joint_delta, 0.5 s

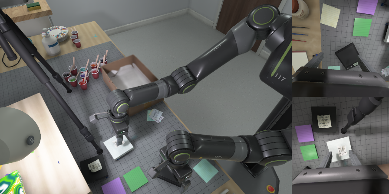R joints 50 16 52 15 -92 5, 701 -295 99, 16 -1 -99, -5 -100 0, 54. L joints 53 -20 55 -8 -106 25, 598 -44 119, 0 0 -100, 0 -100 0, 110. Torso joints 725. Camera 806 135 802, -34 -59 -73, -86 50 0

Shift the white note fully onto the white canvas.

R381535859530320576550 L500501498501502500500
